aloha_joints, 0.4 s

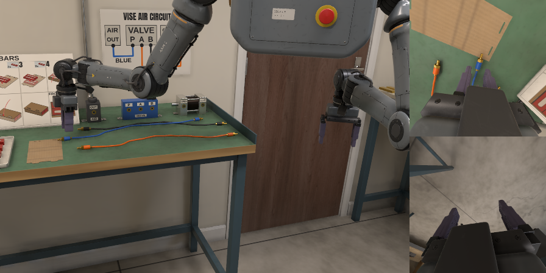R joints -30 9 -15 132 2 -101 15, 245 -187 79, 0 0 -100, 0 -100 0, 94. L joints 8 26 61 67 33 -92 36, 199 763 54, -5 5 -100, 73 68 0, 30. Torso joints 593. Base. Camera -1046 55 545, 92 15 -35, 17 -98 4
[0.138, 0.454, 1.066, 1.166, 0.579, -1.614, 0.623, 0.32, -0.516, 0.161, -0.261, 2.302, 0.037, -1.764, 0.269, 1.00, 0.593, 0.000, 0.000, 0.000]

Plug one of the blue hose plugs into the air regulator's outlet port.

[0.168, 0.454, 1.101, 1.088, 0.535, -1.535, 0.592, 0.32, -0.515, 0.160, -0.262, 2.302, 0.036, -1.765, 0.270, 1.00, 0.593, 0.000, 0.000, 0.000]
